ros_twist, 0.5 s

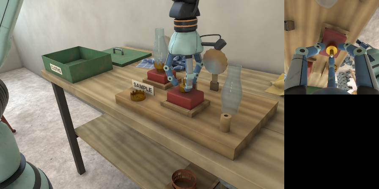R 459 -101 113, 0 0 -100, -100 4 0, 41, tips 0 -29 147, 25 14 147, -25 14 147. Base. Camera 47 -516 370, 48 76 -44, 82 -56 -8

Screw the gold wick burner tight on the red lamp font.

twist: {linear: {x: 0.000, y: 0.000, z: 0.014}, angular: {x: 0.00, y: 0.00, z: 0.26}}
gripper: {position: 0.040}
thumb: {thumb_x: 0.000, thumb_y: 0.005, thumb_z: 0.000}
index: {index_x: 0.000, index_y: 0.000, index_z: 0.000}
middle: {middle_x: 0.004, middle_y: 0.000, middle_z: 0.000}
cmd_vel: {linear: {x: 0.000, y: 0.000}, angular: {z: 0.000}}
